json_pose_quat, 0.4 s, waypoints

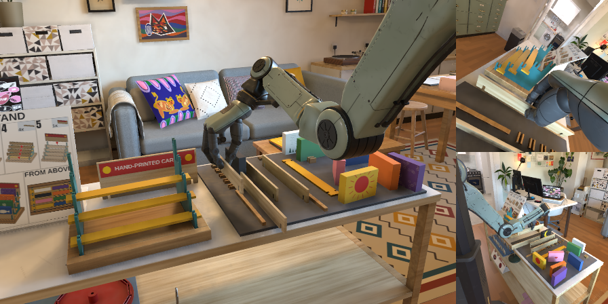R 496 -372 110, 5 5 -100, 87 49 7, 1, tips 20 45 148, 31 65 150, 8 66 150, -13 52 68. Base. Camera 277 491 469, 21 -91 -35, -98 -22 -4
{"arm": {"position": [0.496, -0.372, 0.110], "rotation": [0.011, 0.502, 0.864, 0.034], "gripper": 0.001, "thumb": [0.020, 0.045, 0.148], "index": [0.031, 0.065, 0.150], "middle": [0.008, 0.066, 0.150], "ring": [-0.013, 0.052, 0.068]}, "base": [0.000, 0.000, 0.000]}

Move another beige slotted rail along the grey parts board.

{"arm": {"position": [0.500, -0.368, 0.062], "rotation": [0.014, 0.503, 0.864, 0.036], "gripper": 0.000, "thumb": [0.021, 0.057, 0.144], "index": [0.029, 0.058, 0.147], "middle": [0.008, 0.062, 0.148]}, "base": [0.001, 0.000, 0.000]}
